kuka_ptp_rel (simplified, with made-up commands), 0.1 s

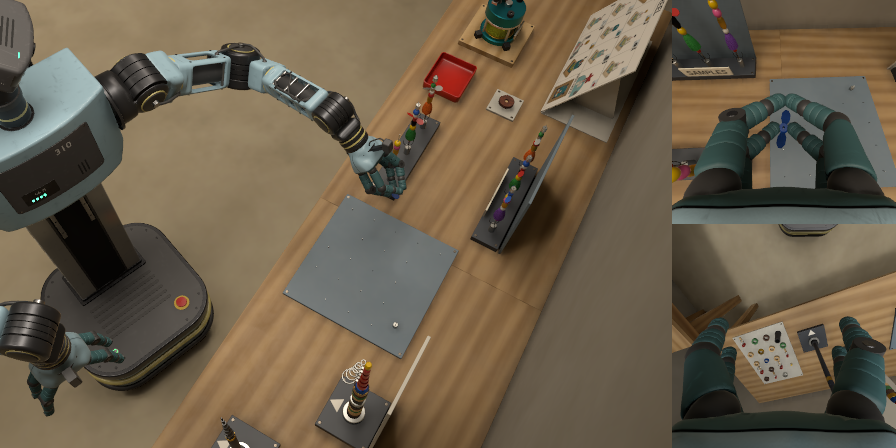R joints 129 33 -111 81 -59 98 134, 499 -172 1132, 0 0 -100, 0 100 0, 112, tips 19 -66 131, 19 66 131, -19 66 131, -19 -66 131. L joints -12 60 29 105 50 -62 106, 521 556 974, 74 21 -64, 28 -96 1, 0, tips 19 8 130, 19 -5 130, -19 -12 131, -19 11 131. Torso joints 664. Base. Camera 966 -86 2239, -32 34 -88, 66 75 5

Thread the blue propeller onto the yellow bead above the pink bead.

L: PTP_REL {A1 -1.42, A2 -1.40, A3 5.50, A4 -0.97, A5 3.94, A6 -2.51, A7 -6.29}
